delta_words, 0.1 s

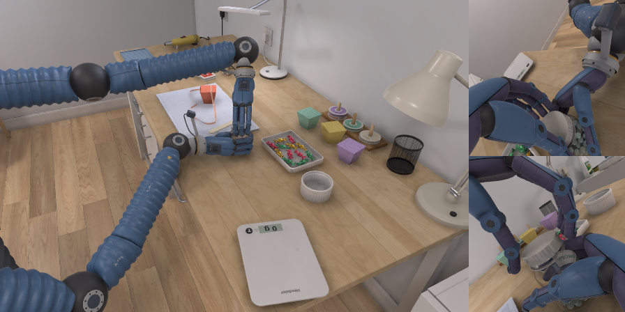R 22 640 979, 56 21 80, 82 -1 -57, 39, tips 14 17 148, 22 75 140, 5 67 142, -11 78 138. L 16 585 944, 1 100 -1, 4 1 100, 70, tips 15 1 143, 23 -84 142, 6 -84 142, -11 -84 137. Camera 680, 0 60 80, 100 0 0

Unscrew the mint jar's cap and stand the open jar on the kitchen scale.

R down 1 tipaway 0 close 15t503544494i499476496m500488497r500490498 L right 1 away 1 tipaway 1 cw 3 close 1t500500500i500500500m500500500r500501500
